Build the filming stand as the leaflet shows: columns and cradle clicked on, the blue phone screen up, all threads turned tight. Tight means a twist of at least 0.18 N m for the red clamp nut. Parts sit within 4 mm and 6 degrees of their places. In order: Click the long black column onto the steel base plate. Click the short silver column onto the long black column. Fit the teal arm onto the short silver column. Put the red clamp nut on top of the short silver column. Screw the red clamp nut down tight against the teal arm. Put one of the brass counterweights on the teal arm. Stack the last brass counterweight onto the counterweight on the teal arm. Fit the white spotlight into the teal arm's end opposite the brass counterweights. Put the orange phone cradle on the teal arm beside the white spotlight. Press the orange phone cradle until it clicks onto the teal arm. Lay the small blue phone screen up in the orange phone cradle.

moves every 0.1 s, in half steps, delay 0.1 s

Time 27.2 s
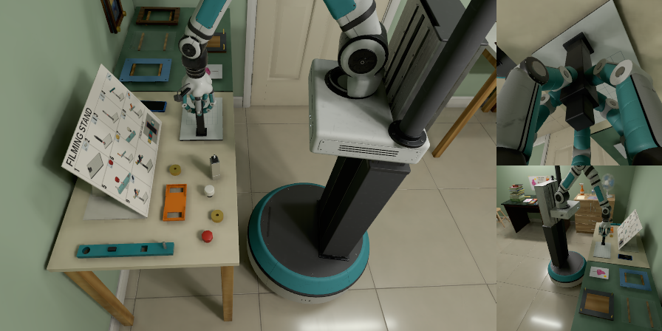C552 R466691461499600501488499599022t500483645i518497645m504519644r492518644l483496645e522544448

hold
hold
hold
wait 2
R500498498
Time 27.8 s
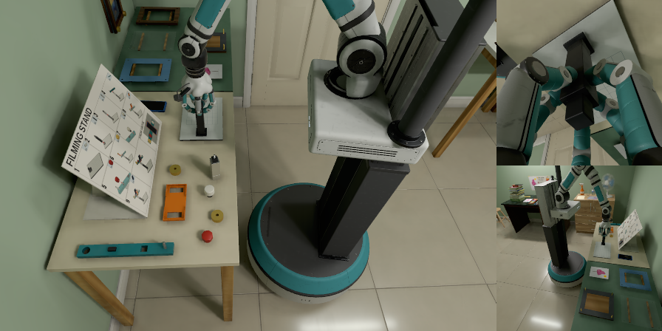C552 R466690461500600500487500599022t500483645i518497645m503519644r492518644l482496645e522544448

R500496498
R500494498
hold
hold
R502498500
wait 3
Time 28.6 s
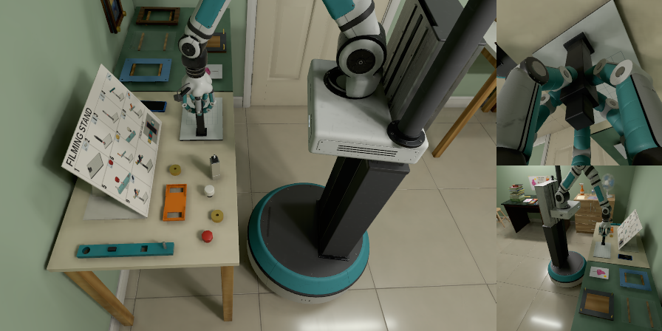C552 R466690461500600500488500599022t500483645i518497645m504519644r492519644l482496645e522543448

R502498500
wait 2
Rm480457451r523460453
Rt500531478i461510467m483466468r518467470l539511467
R500496500t500510495i486504493m495488493r505489493l514504493
R500494498t500499500i499500500m502500500r498500500l501500500
Ri500500499m502500500l500500499
Rt500499499i500500499r499499499l501500499
Ri500500499m502499499r499499499l501500499
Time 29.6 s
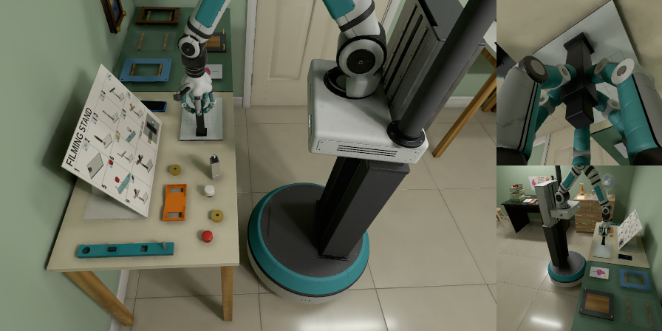C552 R466690461500600500488500599028t500481645i520497646m505522645r490521645l479495646e523543448

Rt500497499i502499499m502501499r498501499l499499499
Rt500491500i507496500m508503500r494504500l494496499
Rt500488501i511494501m512508501r490508501l489494500
Rt500487502i512493502m517510502r488510502l486494501
Rt500489501i511495501m512508502r491509502l489496501
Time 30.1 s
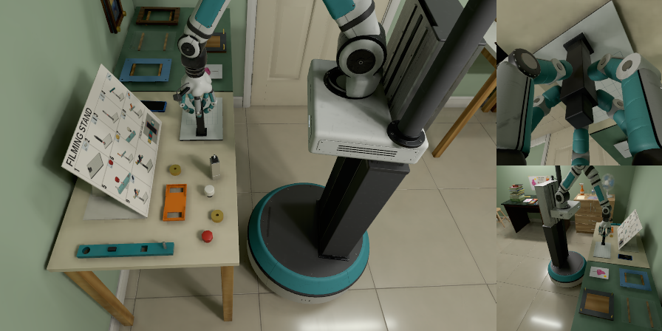C552 R466690460500600500488499599046t500471646i528493646m514527645r483527645l472491646e523543448

Rm506503501r496505501
Ri504498500r499501500
Rr501499500
hold
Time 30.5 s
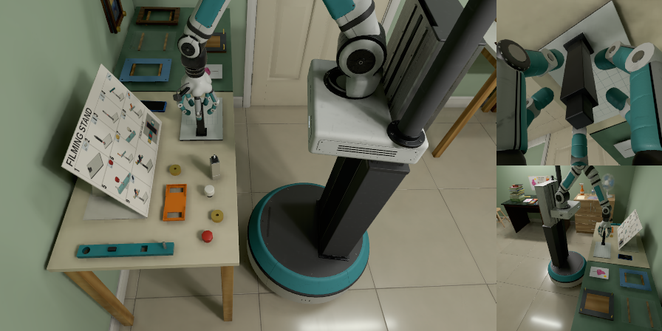C552 R466690460500600500488499599062t500462646i536488647m523532646r477532646l463488646e523543448

R502498502
R502496502
hold
R502490500
R502468500
R504442498
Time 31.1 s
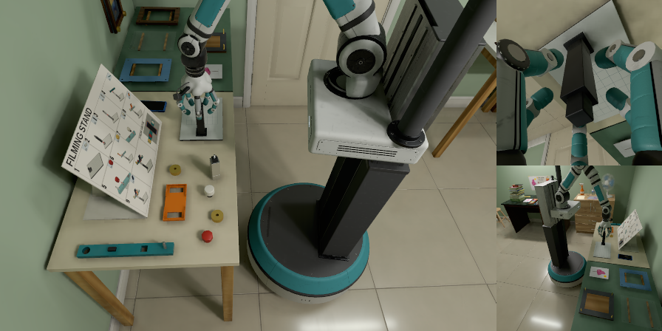C552 R466688460500600500488500599062t500462646i537488647m523532646r477532646l463488646e525542447

R507422486500500504500
R514420465501498508500
R526448432503492516500
R536482407502488524500
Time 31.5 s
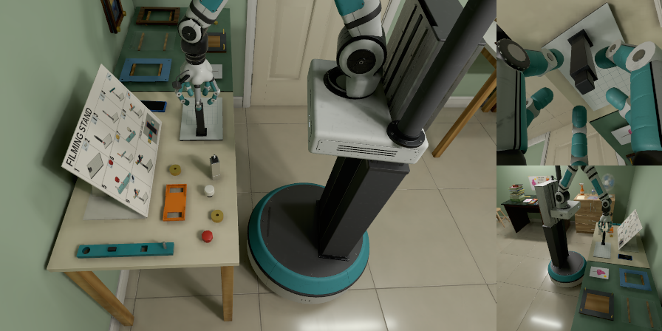C552 R468673455495600501486498599062t500462646i537488647m523532646r477532646l463488646e538532441

R539504395500488524500
R539514397499488516500
R535524397498486496500
R534530402497486478500
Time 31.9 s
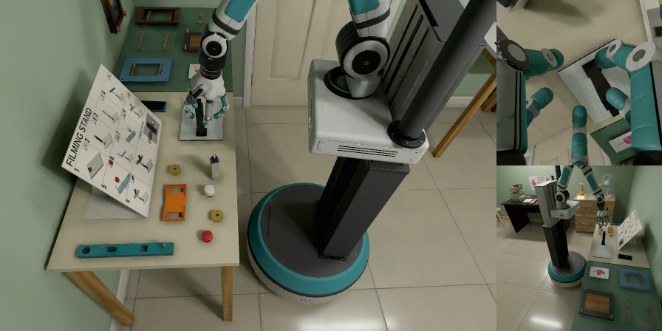C552 R474674436481598501479495598062t500462646i537488647m523532646r477532646l463488646e545529435

R528538410498488474500
R525542422500492476500
R519540447501496486500
R512534471500498494500
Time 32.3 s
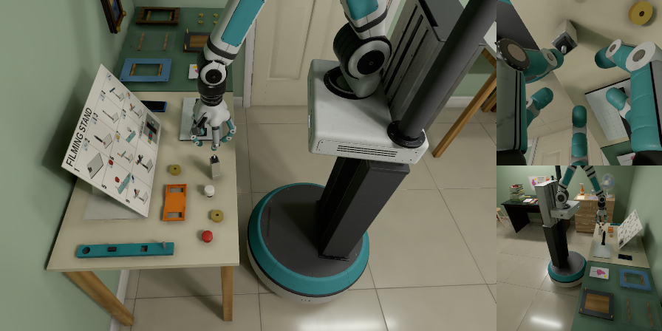C552 R481683414499600501470499595062t500462646i537488647m523532646r477532646l463488646e535535425

R507518489
hold
R502498502
hold
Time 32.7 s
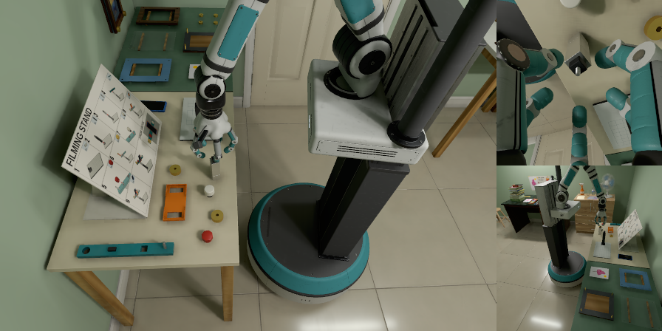C552 R482686412500600501469499595062t500462646i537488647m523532646r477532646l463488646e533536424

R502504502t500501500i498501500m499499500r501498500l501500500
R502524502t500504500i495502500m497496500r502496500l504501500
R502544504r502496500
R500552504498498500500t500504500i495501500m497496500r503496500l504501500
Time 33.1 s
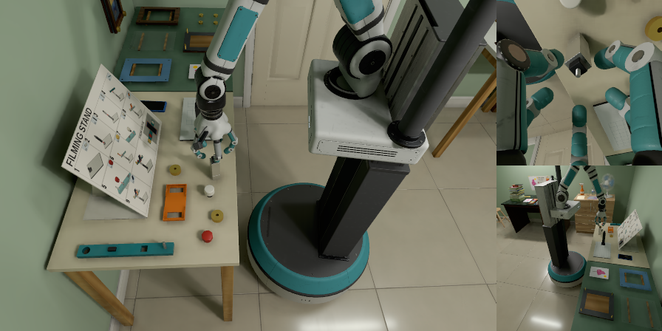C552 R482689412500600500469500595059t500463646i535489647m522531646r478530646l464488646e531537424

R500548502t500504500i495501500m497496500r503496500l504501500
R502540502t500504500i495501500l504501500
R504534502t500504500i495502500m497496500r503496500l504501500
R504528502500500500500t500504500i495502500m497496500r503496500l504502500
